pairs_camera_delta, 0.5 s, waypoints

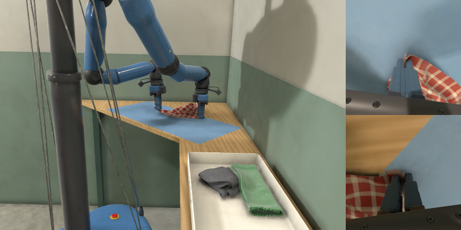R 147 6 1517, -1 96 28, 13 28 -95, 11. L -78 -42 1560, 7 97 25, 35 -26 90, 2. Base. Camera 1241, 2 -96 -28

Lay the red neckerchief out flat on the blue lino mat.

R: position x=+0 y=+2 z=+2 rotation rx=-0.5 ry=+0.0 rz=+0.1 grip=-5 | L: position x=+0 y=+0 z=+0 grip=+3 | base forward=+0 left=+0 turn_left=+0.0
